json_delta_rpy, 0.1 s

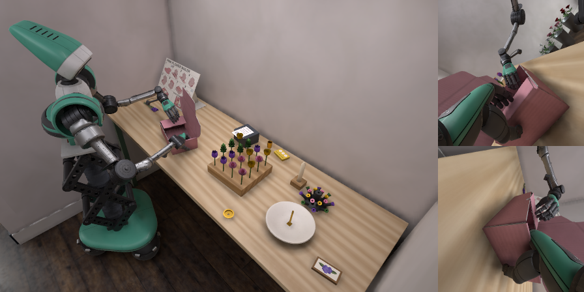R 509 -126 21, 57 11 -81, -10 99 7, 22, tips 15 28 124, 21 65 125, 4 65 125, -13 65 122, -28 67 109. L 498 100 80, 30 -43 -85, 14 90 -41, 52, tips 15 -13 124, 21 -81 126, 3 -80 126, -13 -80 121, -27 -82 110. Base. Camera 201 -1302 1026, 31 70 -64, 91 -41 -1

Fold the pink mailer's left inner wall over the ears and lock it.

{"right": {"grip": 0.22, "thumb": {"thumb_x": 1.6, "thumb_y": 0.5, "thumb_z": -1.1}}, "left": {"position": {"x": 0.0, "y": -0.3, "z": -3.6}, "rotation": {"roll": 1.7, "pitch": -2.2, "yaw": 0.6}, "grip": 0.53, "index": {"index_x": -0.1, "index_y": 0.8, "index_z": -1.1}}}
